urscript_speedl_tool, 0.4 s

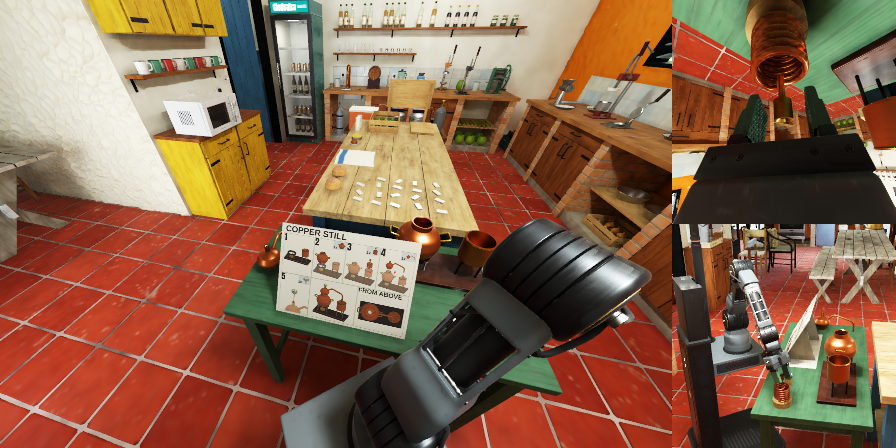R 531 569 317, 30 91 28, -68 0 73, 48. Base. Camera 1483, 0 63 78, 100 0 0

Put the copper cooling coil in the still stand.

speedl(in_tool([-0.001, -0.001, 0.001, 0.00, 0.00, 0.00]), a=5)
rq_move(254)
set_base([0.000, 0.000, 0.000])
